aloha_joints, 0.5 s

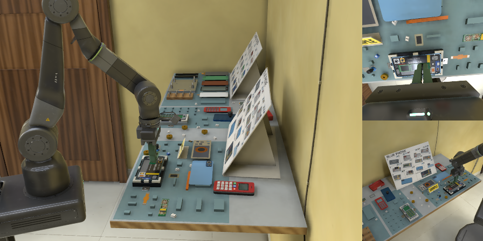R joints 1 25 110 -1 45 21, 415 -73 73, 0 -1 -100, -37 -93 1, 3. Torso joints 393. Base. Camera 222 -1244 712, 23 89 -39, 96 -26 -4
[0.016, 0.430, 1.921, -0.013, 0.787, 0.369, 0.03, 0.393, 0.000, 0.000, 0.000]

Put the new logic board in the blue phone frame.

[-0.069, 0.445, 2.040, -0.007, 0.656, 0.450, 0.00, 0.393, 0.000, 0.000, 0.000]
